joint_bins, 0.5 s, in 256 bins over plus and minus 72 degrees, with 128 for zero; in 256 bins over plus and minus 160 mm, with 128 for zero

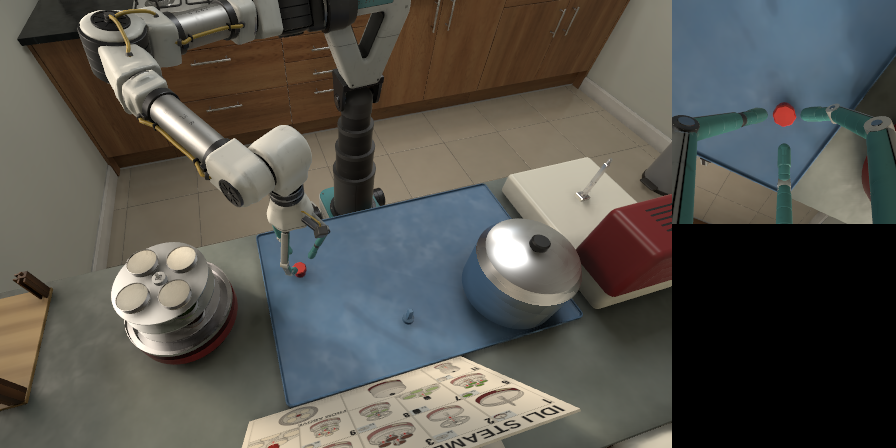R joints 113 67 -121 99 -84 78 -56, 492 -354 69, 0 0 -100, -8 -100 0, 43, tips 0 -28 200, 24 14 199, -24 14 199. Torso joints 343. Base. Camera 922 -424 734, -58 21 -79, 36 93 -1

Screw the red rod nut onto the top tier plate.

125 128 128 128 126 125 128 63 128 128 128 128 128 128 128 128 128 128 128 128 128
